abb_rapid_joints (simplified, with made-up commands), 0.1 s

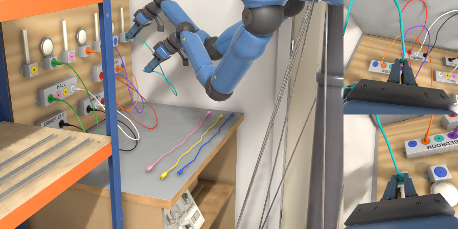R joints 12 51 82 8 -90 -8, 785 -330 343, 69 0 -72, 0 100 0, 20. L joints -44 36 89 -30 -90 35, 614 -150 243, 71 0 -71, -1 100 0, 11. Torso joints 612. Base. Camera -215 1583 690, 37 -87 -32, -92 -38 -2
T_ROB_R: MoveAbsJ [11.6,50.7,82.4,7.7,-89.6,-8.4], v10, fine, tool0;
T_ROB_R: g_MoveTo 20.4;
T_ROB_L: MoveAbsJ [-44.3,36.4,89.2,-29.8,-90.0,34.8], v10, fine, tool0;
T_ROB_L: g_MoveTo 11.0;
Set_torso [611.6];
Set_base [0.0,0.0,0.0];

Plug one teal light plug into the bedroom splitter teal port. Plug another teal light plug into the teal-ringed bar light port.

T_ROB_R: MoveAbsJ [11.6,50.5,82.6,7.8,-89.6,-8.4], v10, fine, tool0;
T_ROB_R: g_MoveTo 24.0;
T_ROB_L: g_MoveTo 0.0;
Set_base [0.1,0.0,0.0];
